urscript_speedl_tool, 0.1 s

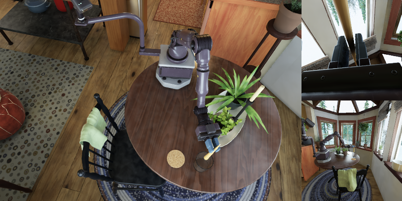R 275 823 264, 19 2 -98, 98 2 19, 16. Camera 1804, 1 86 52, 100 -1 0

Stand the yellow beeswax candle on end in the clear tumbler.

speedl(in_tool([0.004, 0.004, 0.000, 0.01, -0.04, 0.07]), a=5)
rq_move(227)
